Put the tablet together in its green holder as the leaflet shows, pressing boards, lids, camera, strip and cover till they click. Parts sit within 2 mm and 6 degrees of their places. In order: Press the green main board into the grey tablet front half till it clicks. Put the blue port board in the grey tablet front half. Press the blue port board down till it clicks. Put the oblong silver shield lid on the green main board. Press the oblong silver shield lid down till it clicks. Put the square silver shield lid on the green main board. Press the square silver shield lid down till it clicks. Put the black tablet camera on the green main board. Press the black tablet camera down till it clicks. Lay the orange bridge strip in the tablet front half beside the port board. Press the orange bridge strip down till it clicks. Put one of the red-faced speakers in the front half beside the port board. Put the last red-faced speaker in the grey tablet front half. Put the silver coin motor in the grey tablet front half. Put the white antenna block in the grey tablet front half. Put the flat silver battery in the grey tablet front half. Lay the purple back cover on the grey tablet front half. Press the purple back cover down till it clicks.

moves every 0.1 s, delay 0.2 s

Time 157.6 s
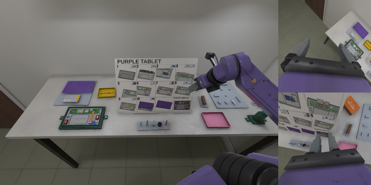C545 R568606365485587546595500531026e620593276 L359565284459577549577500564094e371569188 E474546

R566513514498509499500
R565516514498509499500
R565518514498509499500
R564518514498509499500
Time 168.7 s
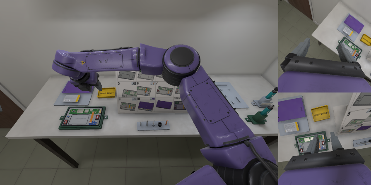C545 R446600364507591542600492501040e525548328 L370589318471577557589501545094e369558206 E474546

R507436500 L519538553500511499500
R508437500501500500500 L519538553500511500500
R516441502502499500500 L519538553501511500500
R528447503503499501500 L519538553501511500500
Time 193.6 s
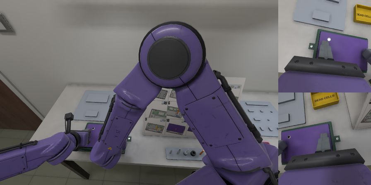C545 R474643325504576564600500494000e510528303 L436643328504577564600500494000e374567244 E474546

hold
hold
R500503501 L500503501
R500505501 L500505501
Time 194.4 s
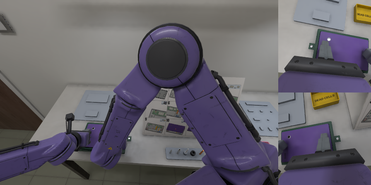C545 R474644326503576565600501494000e510528304 L436643329503576565600501494000e374567246 E474546

R500508503
hold
hold
R500498501499500500500 L500499501
R501487499500500500500 L499489500499500500500
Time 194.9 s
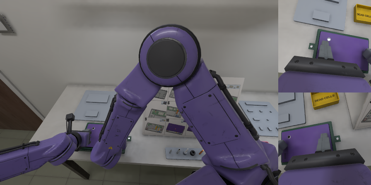C545 R473644326503576565600501494000e510529306 L436644329503576565600501495000e374568246 E474546

R508474496 L496476496500500500500
R517463492500500501540 L493464490501500501540
R525459488500500501540 L491458483501500500540
R530459488500500500540e546470487 L488458481500500500540
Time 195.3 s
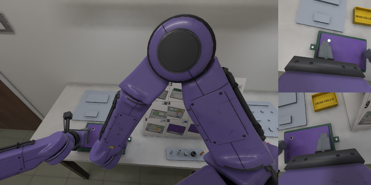C545 R476636324503576565600501494003e517523303 L435637326503576565600501495000e374563241 E474546

R531460488500500499540 L485458481500500500540
R530462488500500499540e552479489 L485461482499500500540
R521473491500501500521e538488496 L490472487500500500524
R511487496e519496500 L496486493
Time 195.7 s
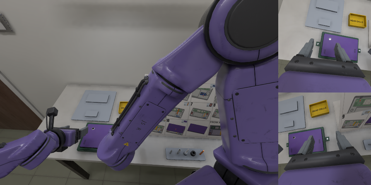C545 R487621320503576565600501494083e535513299 L430622320503576565600501494080e370558227 E474546

hold
R500501501500500499500
hold
hold
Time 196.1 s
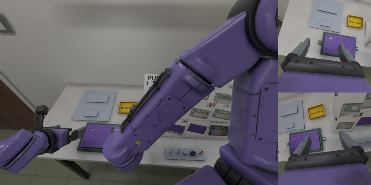C545 R489618318503576565600501494094e540512299 L429618318503576565600501494094e370557224 E474546

hold
hold
hold
hold
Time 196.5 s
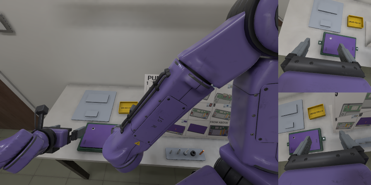C545 R489618318503576565600501494094e539512299 L429618318503576565600501495094e370557224 E474546

hold
R500500500
hold
hold
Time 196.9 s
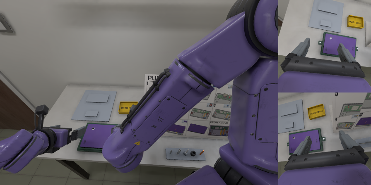C545 R489618318503576565600501494094e539512299 L429618318503576565600501495094e370557224 E474546

hold
hold
hold
hold
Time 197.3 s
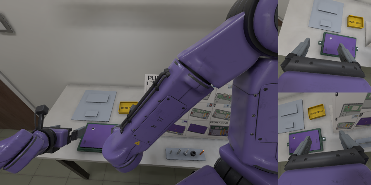C545 R489618319503576565600501494094e539512299 L429618318503576565600501495094e370557224 E474546

done
